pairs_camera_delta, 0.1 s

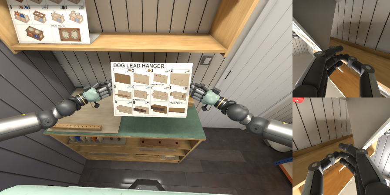R 251 -63 591, -65 -56 52, -76 47 -44, 0, tips 0 -14 143, 23 2 146, 0 1 144, -23 0 145. L -202 -73 599, 70 -52 49, -71 -52 47, 0, tips 0 14 143, 23 -4 146, 0 -1 144, -23 -2 146. Base. Head 2 47. Camera 1644, 0 -68 -73

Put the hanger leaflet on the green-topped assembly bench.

R: position x=-7 y=+34 z=+35 rotation rx=+0.0 ry=+0.0 rz=+0.1 grip=+3 thumb thumb_x=+0 thumb_y=+1 thumb_z=-1 index index_x=+0 index_y=+0 index_z=+0 middle middle_x=+0 middle_y=+7 middle_z=+3 ring ring_x=+0 ring_y=+2 ring_z=+1 | L: position x=+7 y=+34 z=+35 rotation rx=-0.1 ry=+0.1 rz=-0.1 grip=+5 thumb thumb_x=+0 thumb_y=-2 thumb_z=+0 index index_x=+0 index_y=+0 index_z=+0 middle middle_x=+0 middle_y=-10 middle_z=+3 ring ring_x=+0 ring_y=+0 ring_z=+0 | base forward=+0 left=+0 turn_left=+0.0 | head pan=-0.1 tilt=+0.0
